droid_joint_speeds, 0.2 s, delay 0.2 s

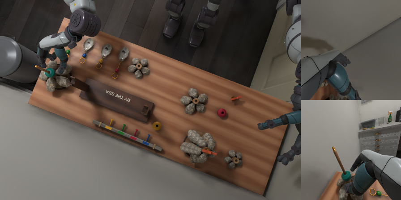R joints 23 46 -22 115 -9 -84 135, 673 -438 118, 71 3 -70, 4 -100 1, 31, tips 21 23 153, 22 93 155, 9 54 92. L joints 14 23 18 130 24 -57 104, 657 393 333, 83 -54 -14, -49 -82 30, 119, tips 21 14 152, 30 -130 154, 6 -130 154. Torso joints 524. Base. Camera 729 10 1166, -7 -3 -100, -36 93 0

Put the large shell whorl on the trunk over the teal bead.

[-0.02, -0.06, -0.18, 0.32, -0.12, -0.09, -0.07, 0.81, 0.000, 0.015, 0.000, 0.000, -0.015, 0.000, 0.000, 0.000, 0.000, 0.00, 0.00, 0.00, 0.00, 0.00, 0.00, 0.00, 0.00, 0.000, 0.000, 0.000, 0.000, 0.000, 0.000, 0.000, 0.000, 0.000, 0.000, 0.000, 0.000, 0.00]
